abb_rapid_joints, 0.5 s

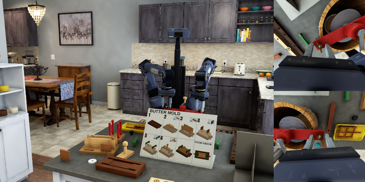R joints -17 47 23 64 -33 85 44, 533 -5 239, 0 0 -100, -4 -100 0, 40. L joints -7 37 -2 65 -19 81 -32, 568 221 239, 0 -1 -100, -66 -75 1, 40. Torso joints 481. Base. Camera 2261 247 669, -95 -26 -18, -26 97 0
T_ROB_R: MoveAbsJ [-17.0,47.4,22.6,63.8,-32.9,84.8,43.8], vmax, fine, tool0;
T_ROB_R: g_MoveTo 40.3;
T_ROB_L: MoveAbsJ [-7.0,37.0,-1.7,64.9,-18.9,80.7,-32.4], vmax, fine, tool0;
T_ROB_L: g_MoveTo 39.9;
Set_torso [480.7];
Set_base [0.0,0.0,0.0];

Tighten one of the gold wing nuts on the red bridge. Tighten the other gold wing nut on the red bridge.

T_ROB_R: MoveAbsJ [-15.5,33.5,24.0,68.7,-28.7,92.9,41.3], vmax, fine, tool0;
T_ROB_L: MoveAbsJ [-6.2,25.5,-2.0,64.9,-19.2,91.0,-37.3], vmax, fine, tool0;
Set_base [0.1,0.0,0.0];
